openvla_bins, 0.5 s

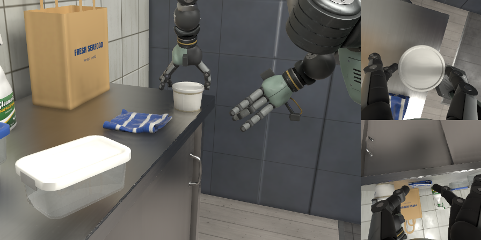R 159 -19 1078, -78 51 35, -26 24 -93, 50, tips 0 -34 145, 23 103 129, 0 33 147, -23 103 129. L 23 -116 1297, 2 76 65, 99 8 -12, 100, tips 0 62 145, 23 -88 141, 0 -56 146, -23 -81 144. Camera 423, 3 -94 -35

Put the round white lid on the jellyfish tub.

128 128 128 128 128 128 101 128 128 128 128 128 128 128 128 128 128 128 128 128 128 127 128 128 128 206 128 134 127 128 129 129 128 118 128 128 128 128
